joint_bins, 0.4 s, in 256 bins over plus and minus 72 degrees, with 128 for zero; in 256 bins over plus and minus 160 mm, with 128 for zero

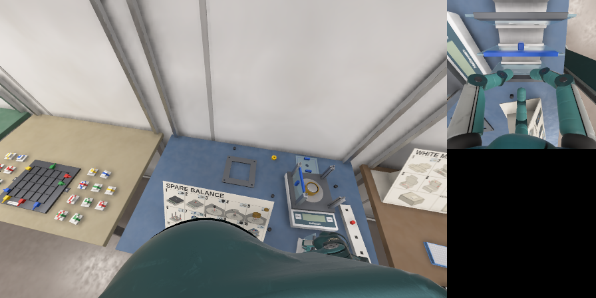R joints 97 3 110 17 -77 156, 64 -372 126, 0 0 -100, -32 95 0, 36, tips 0 -26 153, 23 13 152, -23 13 152. Torso joints 839. Base. Camera 100 -22 875, 56 -18 -81, -30 -95 0

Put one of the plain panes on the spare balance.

128 127 125 128 132 127 63 128 128 128 128 128 128 128 128 128 128 128 128 128
